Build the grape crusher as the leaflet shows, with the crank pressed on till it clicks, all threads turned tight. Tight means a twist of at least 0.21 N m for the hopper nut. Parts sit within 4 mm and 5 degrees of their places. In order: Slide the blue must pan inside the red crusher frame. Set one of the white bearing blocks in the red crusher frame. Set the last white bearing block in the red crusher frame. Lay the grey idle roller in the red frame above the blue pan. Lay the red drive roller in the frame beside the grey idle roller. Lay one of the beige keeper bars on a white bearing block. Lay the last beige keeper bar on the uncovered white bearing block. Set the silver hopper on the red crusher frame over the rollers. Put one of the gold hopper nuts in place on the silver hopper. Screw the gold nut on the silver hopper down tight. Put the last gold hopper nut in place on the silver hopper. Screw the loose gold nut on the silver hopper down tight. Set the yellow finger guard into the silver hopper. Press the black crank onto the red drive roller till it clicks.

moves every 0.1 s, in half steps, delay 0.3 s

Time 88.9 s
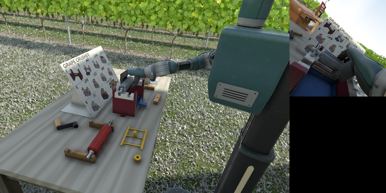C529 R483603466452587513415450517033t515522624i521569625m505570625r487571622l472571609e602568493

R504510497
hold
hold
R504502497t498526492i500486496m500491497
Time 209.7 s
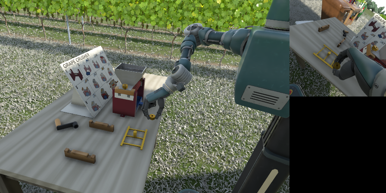C529 R521611414500599484400499498021t515528624i524563625m507564625r490543555l478542551e580529494

R539472598500496500500e649498520
R537472601e644510505
R533470599502498500500e632506495
R527470599502496500500e610504487
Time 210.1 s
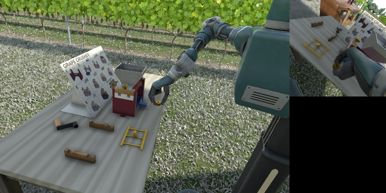C529 R529605436500599484400499496021t515528624i524563625m507564625r490543555l478542551e609524501

R517466601500494500500e584502483
R505464601
R494462599500494500500
R481462596502494500500
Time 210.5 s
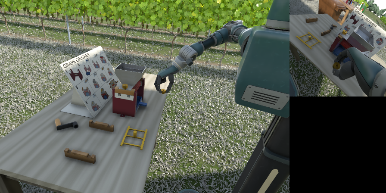C529 R535599458500599484400499494021t515528624i524563625m507564625r490543555l478542551e633525499

R468460592502494500500
R450460582500494500500
R430460566500494500500
R414466540e415476512
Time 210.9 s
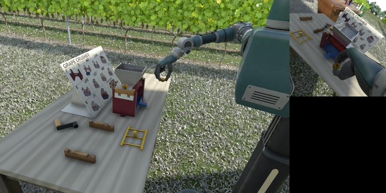C529 R533591480501599484400499491021t515528624i524563625m507564625r490543555l478542551e635524499

R402474512502496500500e404478508
R400482492e402484502
R407488483500498502500e409490496
R421494482e419492492
